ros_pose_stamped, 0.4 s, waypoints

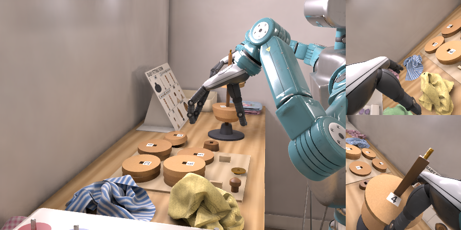R 459 -490 1020, -2 23 -97, 94 35 7, 96, tips 16 -22 117, 21 117 118, 4 112 122. L 409 319 1052, 0 0 -100, -100 0 0, 96, tips 15 12 123, 21 -106 124, 4 -106 125. Base. Camera 313 1260 1289, 21 -95 -24, -98 -22 2
right_pose: {position: {x: 0.4588, y: -0.4904, z: 1.0199}, orientation: {x: -0.564, y: -0.817, z: -0.092, w: 0.074}}
right_gripper: {position: 0.0960}
right_thumb: {thumb_x: 0.0158, thumb_y: -0.0223, thumb_z: 0.1173}
right_index: {index_x: 0.0207, index_y: 0.1167, index_z: 0.1185}
right_middle: {middle_x: 0.0036, middle_y: 0.1125, middle_z: 0.1221}
left_pose: {position: {x: 0.4092, y: 0.3195, z: 1.0522}, orientation: {x: 0.707, y: -0.707, z: 0.000, w: 0.000}}
left_gripper: {position: 0.0960}
left_thumb: {thumb_x: 0.0152, thumb_y: 0.0120, thumb_z: 0.1231}
left_index: {index_x: 0.0212, index_y: -0.1057, index_z: 0.1242}
left_middle: {middle_x: 0.0041, middle_y: -0.1062, middle_z: 0.1253}
base: {forward: 0.0000, left: 0.0000, turn_left: 0.000}

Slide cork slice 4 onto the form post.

right_pose: {position: {x: 0.4583, y: -0.4909, z: 0.9463}, orientation: {x: -0.564, y: -0.817, z: -0.092, w: 0.074}}
right_thumb: {thumb_x: 0.0139, thumb_y: -0.0133, thumb_z: 0.1201}
right_index: {index_x: 0.0184, index_y: 0.0959, index_z: 0.1252}
right_middle: {middle_x: 0.0052, middle_y: 0.1018, middle_z: 0.1241}
